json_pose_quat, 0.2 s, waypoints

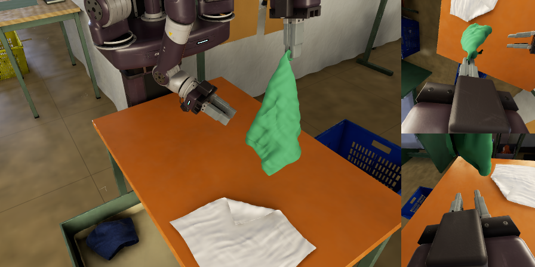R 408 -12 964, 81 42 -40, 46 -89 0, 30. L 540 63 1185, 22 -7 -97, -97 -15 -21, 2. Base. Camera 992 -461 1481, -67 41 -62, 54 84 -3
{"right": {"position": [0.408, -0.012, 0.964], "rotation": [0.128, -0.814, -0.198, -0.530], "gripper": 0.030}, "left": {"position": [0.540, 0.063, 1.185], "rotation": [0.049, -0.749, 0.652, -0.107], "gripper": 0.002}, "base": [0.000, 0.000, 0.000]}

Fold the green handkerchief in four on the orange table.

{"right": {"rotation": [0.126, -0.815, -0.203, -0.528]}, "left": {"position": [0.540, 0.064, 1.186], "gripper": 0.003}}
